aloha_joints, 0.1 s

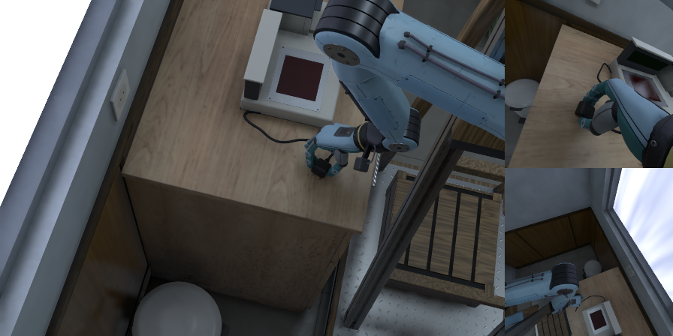R joints 97 71 -14 137 -17 -69 30, 83 -444 38, 21 -7 -97, -34 -94 0, 30, tips 15 24 124, 24 69 125, 7 69 125, -10 40 62, -21 39 56. Torso joints 879. Camera 768 -522 1379, -43 -5 -90, -23 97 6
[1.692, 1.241, -0.251, 2.395, -0.297, -1.197, 0.515, 0.31, 0.015, 0.024, 0.124, 0.024, 0.069, 0.125, 0.007, 0.069, 0.125, -0.010, 0.040, 0.062, -0.021, 0.039, 0.056, 0.879]

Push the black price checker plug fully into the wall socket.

[1.702, 1.181, -0.259, 2.431, -0.321, -1.203, 0.615, 0.16, 0.018, 0.056, 0.113, 0.022, 0.053, 0.120, 0.006, 0.052, 0.119, -0.010, 0.040, 0.059, -0.021, 0.039, 0.054, 0.878]
